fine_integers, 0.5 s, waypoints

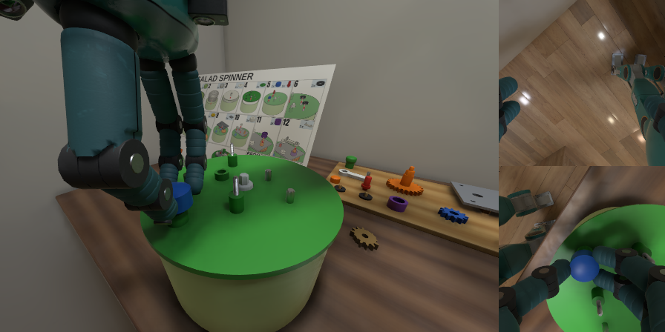R 316 8 149, 0 2 -100, 98 -19 -1, 17, tips 0 -17 145, 12 17 146, -12 17 146. L 233 419 302, 1 0 -100, -1 -100 0, 112, tips 0 65 146, 12 -64 147, -12 -64 147. Base. Head -14 24. Camera 198 -22 216, 89 -22 -41, -24 -97 0
31648,845,14883,-24121,-19895,-105,1728,0,-1739,14487,1151,1730,14625,-1152,1668,14608,23309,41936,30197,-31376,125,-227,11240,0,6548,14580,1151,-6392,14695,-1152,-6411,14678,0,0,0,-2444,4208

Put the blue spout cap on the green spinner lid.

31891,991,13883,-24054,-19836,-259,286,0,-785,14137,1152,944,14362,-1152,909,14354,23377,41946,30204,-31376,-7,-3,11241,0,6639,14597,1152,-6521,14635,-1151,-6365,14623,-5,2,-2,-2376,4208
